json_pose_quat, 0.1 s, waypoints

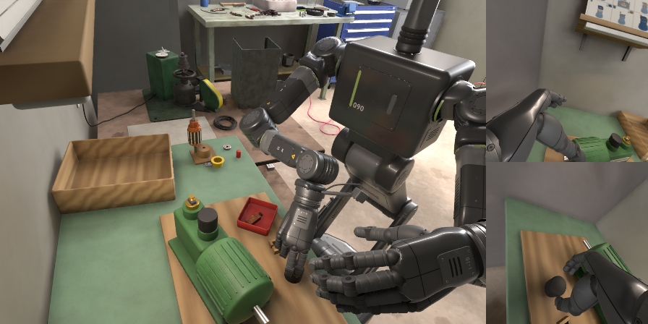R 455 136 78, 0 0 -100, 87 50 0, 52, tips 14 14 124, 24 80 125, 7 81 125, -10 40 66, -22 39 59. L 566 267 349, 20 -79 -58, -97 -11 -20, 96, tips 15 12 123, 21 -106 124, 4 -106 125, -13 -107 122, -28 -104 102. Base. Camera 831 371 670, -51 -62 -60, -80 60 6
{"right": {"position": [0.455, 0.136, 0.078], "rotation": [0.001, 0.500, 0.866, 0.000], "gripper": 0.052, "thumb": [0.014, 0.014, 0.124], "index": [0.024, 0.080, 0.125], "middle": [0.007, 0.081, 0.125], "ring": [-0.010, 0.040, 0.066], "little": [-0.022, 0.039, 0.059]}, "left": {"position": [0.566, 0.267, 0.349], "rotation": [0.234, 0.631, -0.626, 0.394], "gripper": 0.096, "thumb": [0.015, 0.012, 0.123], "index": [0.021, -0.106, 0.124], "middle": [0.004, -0.106, 0.125], "ring": [-0.013, -0.107, 0.122], "little": [-0.028, -0.104, 0.102]}, "base": [0.000, 0.000, 0.000]}

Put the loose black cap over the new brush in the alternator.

{"right": {"position": [0.455, 0.137, 0.059], "rotation": [0.001, 0.500, 0.866, 0.001], "gripper": 0.051, "thumb": [0.015, 0.013, 0.124], "index": [0.023, 0.080, 0.125], "middle": [0.006, 0.081, 0.125], "ring": [-0.010, 0.041, 0.065], "little": [-0.021, 0.039, 0.059]}, "left": {"rotation": [0.234, 0.631, -0.627, 0.394]}}
